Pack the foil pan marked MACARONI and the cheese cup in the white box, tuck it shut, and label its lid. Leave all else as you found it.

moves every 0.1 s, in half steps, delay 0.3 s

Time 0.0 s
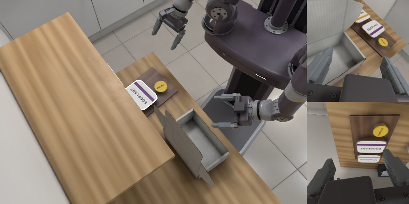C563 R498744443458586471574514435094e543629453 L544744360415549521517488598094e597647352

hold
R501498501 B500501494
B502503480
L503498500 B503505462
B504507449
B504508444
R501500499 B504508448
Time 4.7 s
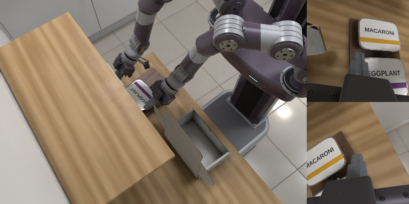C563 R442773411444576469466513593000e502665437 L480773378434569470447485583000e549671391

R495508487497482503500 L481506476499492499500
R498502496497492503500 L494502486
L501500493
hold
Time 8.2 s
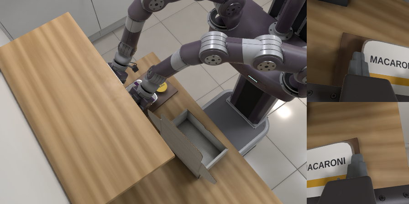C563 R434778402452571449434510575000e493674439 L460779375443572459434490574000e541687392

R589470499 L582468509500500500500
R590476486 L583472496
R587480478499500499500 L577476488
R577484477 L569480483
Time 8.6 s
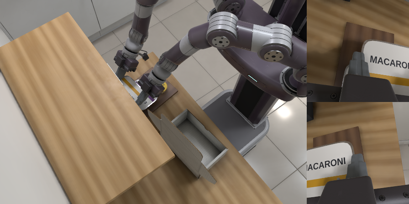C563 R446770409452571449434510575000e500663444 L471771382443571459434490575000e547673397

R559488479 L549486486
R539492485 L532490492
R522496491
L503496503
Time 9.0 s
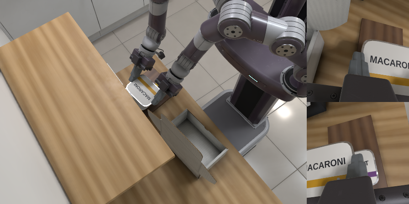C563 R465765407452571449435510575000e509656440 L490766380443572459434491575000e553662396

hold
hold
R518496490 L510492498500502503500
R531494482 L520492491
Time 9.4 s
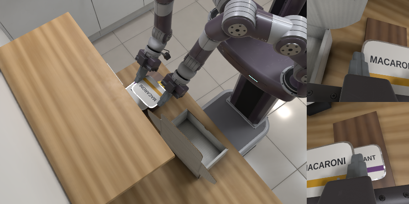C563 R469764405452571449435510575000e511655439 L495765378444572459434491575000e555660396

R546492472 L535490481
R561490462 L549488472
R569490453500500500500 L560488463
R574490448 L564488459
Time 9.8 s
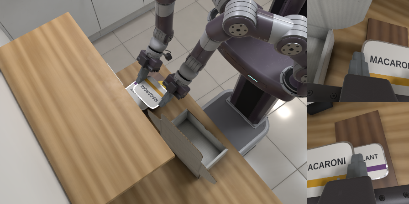C563 R472764404452571449435510575000e513655438 L497765377443571459434491575000e556659395

R573492446 L562490454
R571494443 L561492450
R568494440 L559492446501502501500
R566496439499500499500 L556494443
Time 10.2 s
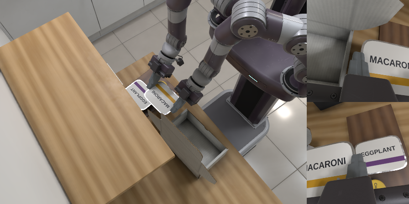C563 R484762395452571449435510576000e521652429 L509763368443571459435491575000e560655389

R565496435 L556496440
R562498432 L555498439e512496440
R557498430500498500500 L551500438e514500433
R550500429 L546500436e519502430
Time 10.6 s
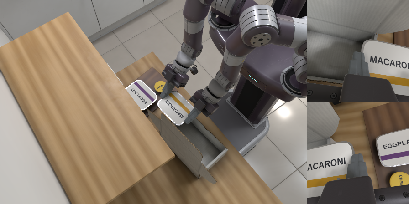C563 R498762383451571450436510576000e532652419 L522762356443572460435491576000e564652380

R546502431 L539502438e522504430
R538502437 L532502443e522506436
R527500451 L521502457e518506451
R517498467 L512502476e512504470
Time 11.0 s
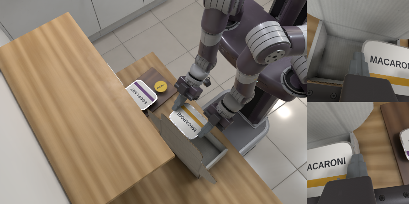C563 R509762368451572450436509576000e543653409 L534763342443572460435490576000e568652365

R511498483 L505500491e505502486
Le501500496
L497496506
hold
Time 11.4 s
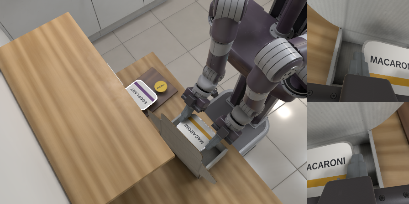C563 R515763358451572451436509576000e548655404 L539764331443572460435490576000e572653354

hold
R501506496500498497500 L494510503503500500500
R498520490501498496500 L492524500506500497500
R495540485504496493500 L486540495507500493500
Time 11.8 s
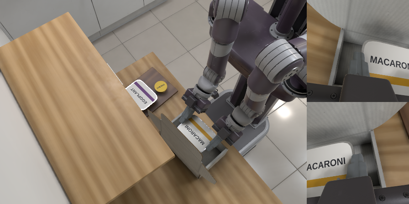C563 R515763357452572450436510576000e548655403 L539764331443572460435490576000e572653354

R492554482508494488500 L486554492510500490500
R494560483511494486500 L487560493512502487500
R498556487514494483500 L489558497515502484500
R503546491515494481500 L493548502516502483500
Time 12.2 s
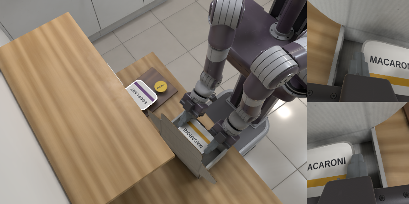C563 R514771355455575452436510576000e546659401 L538771329446576463435490575000e569657352

R504536496514496480500 L497538506516504483500
R506530497512496481500 L497532506516504483500
R505524494512494481500 L499528507515504484500
R505520494512494484500 L497522509515504487500
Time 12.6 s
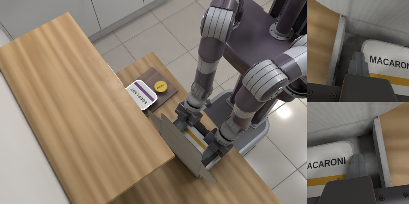C563 R512783354466586461435509576000e540667396 L536783328456585472434490575000e565664347

R507518496510496487500 L497518509512502490500
R505518494507496490500 L493514504508502491500
R503512494504496493500 L493506502505502494500
R500510500503498494500 L497502500
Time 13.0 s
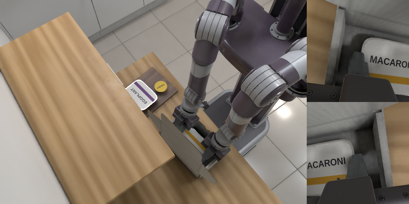C563 R513788354477592469435510576000e536669394 L537789328466592482434490575000e564667343

R496506504 L501498496
R495500509 L507496493
R492496512 L511496491
R496496510
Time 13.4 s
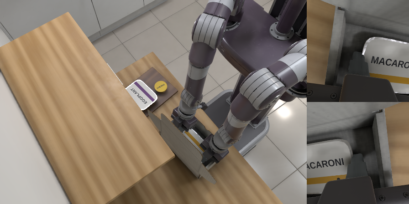C563 R512790354481594471435510576000e534671393 L537791328470594486435490575000e564668342

hold
L501498501
hold
hold
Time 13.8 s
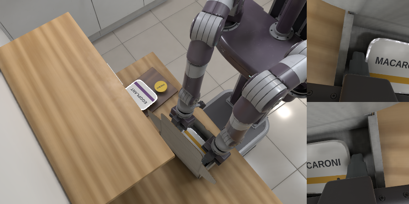C563 R511790356482594471435510575000e533671396 L538791326469594486435490575000e565668340

hold
R500498503 L502498504
hold
L500498503
R500500503
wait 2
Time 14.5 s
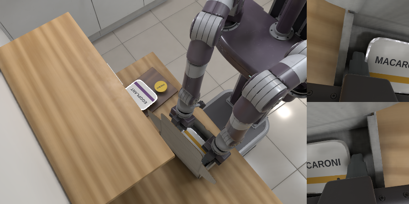C563 R510790356482594471435510575000e533671396 L538791326469594486435490575000e565668341

R500486503 L500486503
R502470504499500501500 L503470503499500501500
R503450506497500503500 L504450504
R503432506497500503500 L506430503497500503500
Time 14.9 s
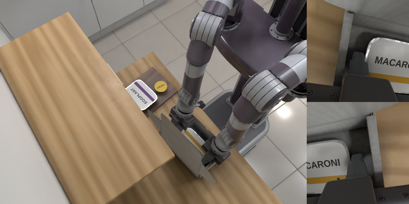C563 R510790356482594471435510575000e533671396 L538791326469594486435490575000e565668341

R500420514497500506500 L507414501496500504500
R497420527497498509500 L511410500495500506500
R489438547498496514500 L518420495492500506500
R479460568498496520500 L522432491489502506500
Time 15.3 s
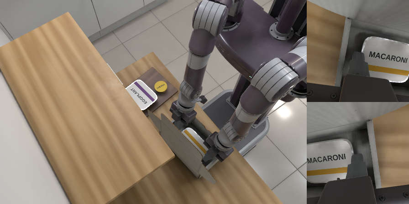C563 R511780356480593470435510575000e534662398 L539781326468593485435490575000e569658344

R470488593496496521500 L527448487487504507500
R466510608496494521540 L528462485487504507540
R468526613495492520540 L525472485486502506500
R471534613492492517540 L524476487487502505500
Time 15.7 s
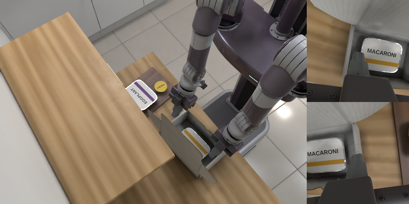C563 R507766368470589466432504573000e537650407 L543762325462590478436492577000e580644350

R475538614490492513536 L522478488487502505500
R480542611490492510500 L520480491487500505500
R487540598490494507500 L518482492492500503500
R492534581490496505500 L514484494494500503500
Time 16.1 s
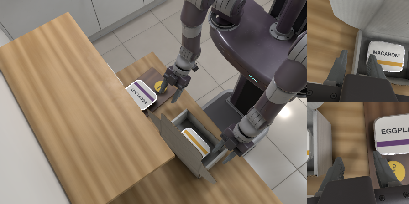C563 R500772392461583460427499568072e528654417 L548756321458586471438496579040e587640351

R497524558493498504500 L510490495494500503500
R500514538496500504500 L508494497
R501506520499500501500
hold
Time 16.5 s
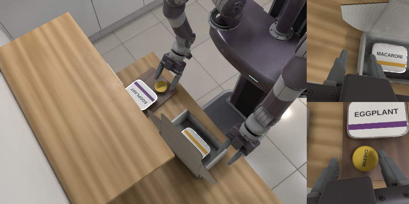C563 R497780412459578452424500565076e511666434 L552753320455583466439499579040e591638352

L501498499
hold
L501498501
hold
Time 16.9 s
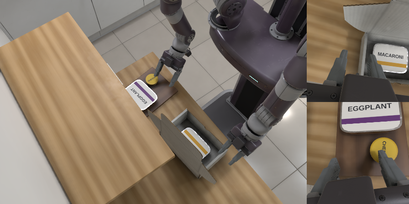C563 R497782416458576451424500565076e508670441 L552752319455582465438500579040e591638352

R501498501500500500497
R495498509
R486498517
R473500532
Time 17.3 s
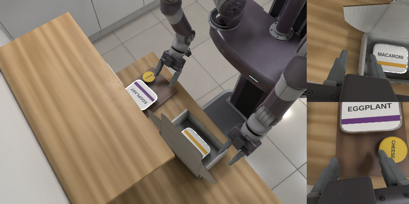C563 R497782416458577451424500565076e508670441 L552752319455582465439500579040e591638352

R460500545
R456500547
R456504541500500500497
R463514525
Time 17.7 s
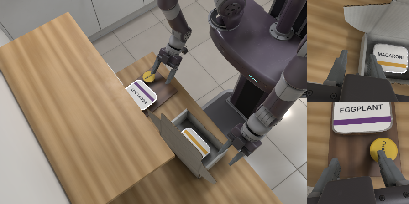C563 R492782421458577451424500565073e506670446 L552752319455582465439500579040e591638352

R470522505
R478526488
R484528482
R488522486
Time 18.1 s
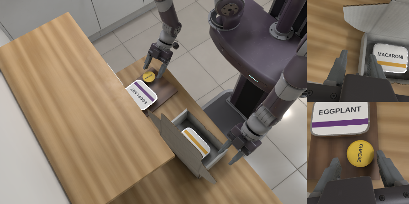C563 R483784428459577451423500564070e502670457 L552752319455582465439500579040e591638352

R494512492
R500504497
R501500499
hold
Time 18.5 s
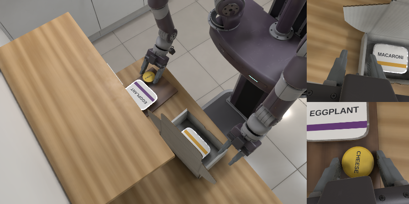C563 R479790425459577451424500564070e500676453 L552752319455582465439500579040e591638352

R501498501500500500497
hold
R503498500
R503498500500500500497
hold
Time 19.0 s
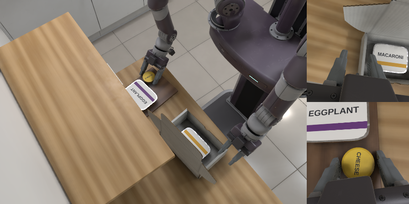C563 R479791424459577451424500565070e499677453 L552752319455582465438500579040e591638352

R501498501500500500497
hold
R503498500499500501497
hold
